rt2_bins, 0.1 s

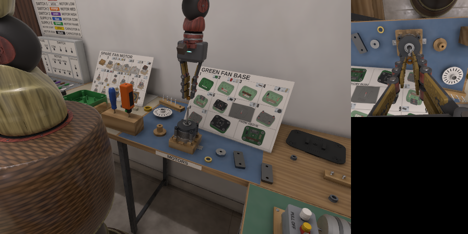R 383 -329 234, 0 1 -100, 11 99 1, 13. Base. Camera -242 -489 484, 83 28 -48, 33 -94 3

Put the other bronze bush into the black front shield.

0 128 128 125 128 128 128 240 128 128 128
